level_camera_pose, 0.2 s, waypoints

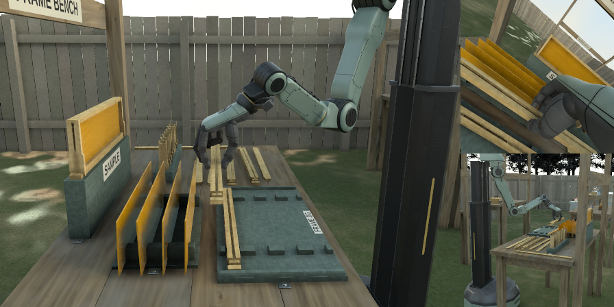R -39 294 1022, -9 100 0, -100 -9 -4, 22, tips 20 34 148, 31 75 150, 8 75 150, -14 51 68. Base. Camera 440, 0 26 97, 100 0 0
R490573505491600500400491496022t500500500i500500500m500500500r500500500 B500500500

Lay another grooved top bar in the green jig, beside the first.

R500580499492600500400492496007t502516496i499491498m500494498r500499501
